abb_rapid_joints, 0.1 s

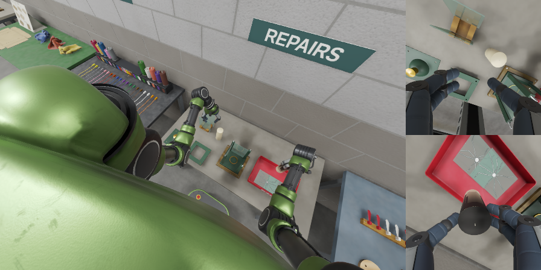R joints 2 11 87 -26 -71 -134, 579 -281 196, -3 3 -100, -70 71 4, 41, tips 0 -29 144, 12 29 146, -12 29 146. L joints 15 15 90 41 -99 102, 565 280 251, 0 0 -100, 32 -95 0, 46, tips 0 32 145, 12 -31 146, -12 -30 146. Torso joints 831. Base. Camera 90 35 1018, 40 26 -88, 54 -84 0
T_ROB_R: MoveAbsJ [2.0,11.0,87.2,-26.5,-70.8,-134.2], vmax, fine, tool0;
T_ROB_R: g_MoveTo 40.8;
T_ROB_R: Set_thumb [0.0,-28.9,144.4];
T_ROB_R: Set_index [11.5,28.8,145.9];
T_ROB_R: Set_middle [-11.5,29.3,146.3];
T_ROB_L: MoveAbsJ [15.5,15.3,90.0,40.8,-99.4,102.3], vmax, fine, tool0;
T_ROB_L: g_MoveTo 45.5;
T_ROB_L: Set_thumb [0.0,32.1,145.3];
T_ROB_L: Set_index [11.5,-30.7,146.2];
T_ROB_L: Set_middle [-11.5,-30.4,146.3];
Set_torso [830.9];
Set_base [0.0,0.0,0.0];

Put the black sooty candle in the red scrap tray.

T_ROB_R: MoveAbsJ [3.1,11.7,77.4,-28.1,-61.8,-130.5], vmax, fine, tool0;
T_ROB_R: g_MoveTo 25.8;
T_ROB_R: Set_thumb [0.0,-14.4,140.6];
T_ROB_R: Set_index [11.5,16.3,142.9];
T_ROB_R: Set_middle [-11.5,15.7,143.2];
T_ROB_L: g_MoveTo 45.1;
T_ROB_L: Set_thumb [0.0,31.7,144.8];
T_ROB_L: Set_index [11.5,-30.9,146.2];
T_ROB_L: Set_middle [-11.5,-30.2,146.5];
Set_base [0.1,-0.1,0.0];
